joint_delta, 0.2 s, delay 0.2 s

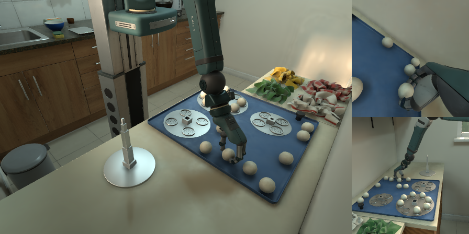R joints 28 71 83 -10 0, 629 -289 28, 0 0 -100, 88 -47 0, 37, tips 15 17 124, 21 71 126, 4 67 126. Torso joints 827. Base. Camera 701 -770 494, -40 70 -59, 85 52 3

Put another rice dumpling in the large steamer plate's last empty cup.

R500486512502500483t500505500i500494499m500499499 B500500500
